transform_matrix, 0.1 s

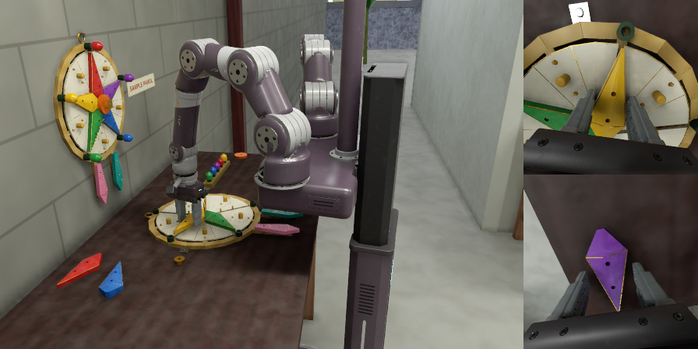R 178 -578 24, 0 0 -100, 100 8 0, 64. L 387 73 38, 1 0 -100, 99 -16 1, 46. Base. Camera -211 1077 642, 32 -87 -37, -94 -33 -2
right matrix: -0.082 0.997 0.004 0.178 0.997 0.082 0.003 -0.578 0.003 0.004 -1.000 0.024; gripper: 0.064
left matrix: 0.158 0.987 0.006 0.387 0.987 -0.158 -0.003 0.073 -0.002 0.006 -1.000 0.038; gripper: 0.046
base: 0.000 0.000 0.000

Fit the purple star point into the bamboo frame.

right matrix: -0.082 0.997 0.006 0.178 0.997 0.082 0.000 -0.578 0.000 0.006 -1.000 0.015
left matrix: 0.158 0.987 0.008 0.386 0.987 -0.158 -0.004 0.074 -0.003 0.009 -1.000 0.030; gripper: 0.041
